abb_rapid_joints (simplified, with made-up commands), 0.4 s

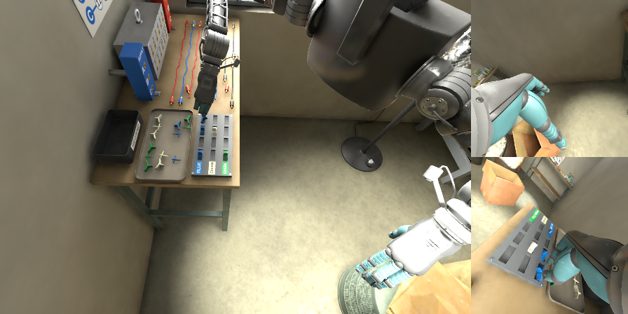R joints 89 82 -101 134 61 -46 14, 446 -251 59, 16 -13 -98, 71 70 3, 6, tips 15 32 124, 15 62 125, 6 43 74, -10 40 66. L joints -11 70 33 133 69 -87 30, 424 394 187, 0 0 -100, -100 0 0, 96, tips 15 12 123, 21 -106 124, 4 -106 125, -13 -107 122. Torso joints 260. Camera 731 234 700, -35 -36 -87, -78 62 5
T_ROB_R: MoveAbsJ [89.3,82.1,-101.2,133.9,61.2,-45.6,13.6], v10, fine, tool0;
T_ROB_R: g_MoveTo 6.1;
T_ROB_R: Set_thumb [14.8,31.6,124.4];
T_ROB_R: Set_index [15.4,62.2,125.3];
T_ROB_R: Set_middle [5.9,43.3,73.9];
T_ROB_R: Set_ring [-9.8,40.2,66.2];
T_ROB_L: MoveAbsJ [-10.9,69.9,32.7,132.6,68.8,-86.9,29.9], v10, fine, tool0;
T_ROB_L: g_MoveTo 96.0;
T_ROB_L: Set_thumb [15.0,12.0,123.1];
T_ROB_L: Set_index [21.1,-105.6,124.2];
T_ROB_L: Set_middle [4.0,-106.2,125.3];
T_ROB_L: Set_ring [-12.6,-106.9,121.5];
Set_torso [260.2];

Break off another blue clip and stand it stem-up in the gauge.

T_ROB_R: MoveAbsJ [86.7,81.0,-102.3,133.6,55.1,-44.6,19.1], v50, fine, tool0;
T_ROB_R: Set_thumb [15.2,31.7,123.9];
T_ROB_R: Set_index [15.2,61.9,125.2];
T_ROB_R: Set_middle [5.7,43.4,74.1];
T_ROB_R: Set_ring [-9.8,39.9,65.5];
